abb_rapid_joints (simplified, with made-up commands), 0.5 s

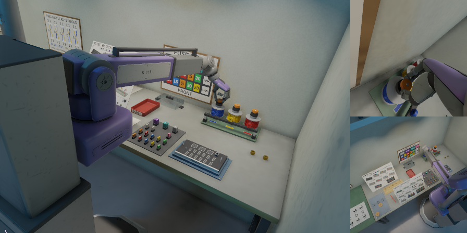R joints 11 84 196 -34 -66 67, 766 -221 130, 0 0 -100, 37 -93 0, 23, tips 15 27 122, 24 65 123, 6 65 123, -8 30 75, -18 31 67. Torso joints 689. Base. Camera -396 -541 656, 77 40 -49, 50 -86 10
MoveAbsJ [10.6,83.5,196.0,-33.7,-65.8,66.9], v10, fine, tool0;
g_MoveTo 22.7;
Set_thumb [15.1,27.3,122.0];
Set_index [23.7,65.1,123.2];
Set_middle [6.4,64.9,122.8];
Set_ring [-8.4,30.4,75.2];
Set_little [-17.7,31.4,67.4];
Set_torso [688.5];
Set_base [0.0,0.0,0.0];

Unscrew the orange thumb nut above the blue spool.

MoveAbsJ [15.4,83.1,163.6,-15.5,-49.1,26.1], v300, fine, tool0;
g_MoveTo 5.3;
Set_thumb [17.8,53.0,111.2];
Set_index [21.4,48.2,118.7];
Set_middle [5.8,52.6,117.2];
Set_ring [-8.2,28.6,68.4];
Set_little [-15.7,30.2,59.7];
Set_base [0.0,0.1,0.0];
